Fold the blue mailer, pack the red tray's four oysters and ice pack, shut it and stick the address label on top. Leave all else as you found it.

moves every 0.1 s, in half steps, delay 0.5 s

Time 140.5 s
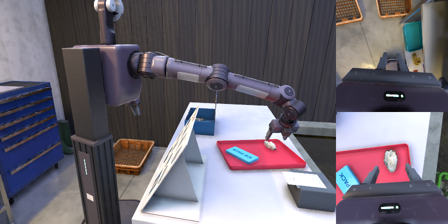C519 R634621489500585553600500501076e555541474 L444634627528595514585483450026e353545614

R495518510
R494532521500498500500
R494544529
R494546529500498500500
R495540525e494534518
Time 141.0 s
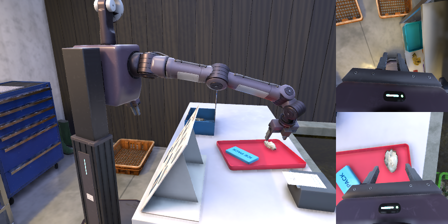C519 R634621490500585553600500500076e555541474 L444634627528595514585483450026e354545614

R496526517e497520508
R495514510e497510503
Re497506500
hold
hold
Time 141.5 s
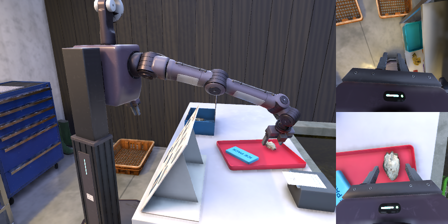C519 R633633497499585553600500502076e554548478 L444634627528595514585483450026e354545614

R496496501500500500460
R494498500500500500460
R494498500500500500460
R496496498
hold
R494496500500500500460
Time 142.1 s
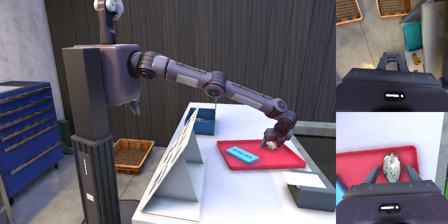C519 R633635498499585553600500502076e554549478 L444634627528595514585483450026e354545614

R496496501500500500490
R496496501500500500490
R496496498502500499490
R496486498
R497472500
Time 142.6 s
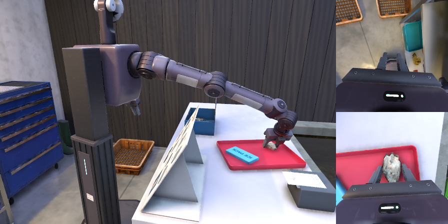C519 R633635498499585553600500502053e554549478 L444634627528595514585483450026e354545614

R496454501
R494442500
R493448498
R494466500
R497482500
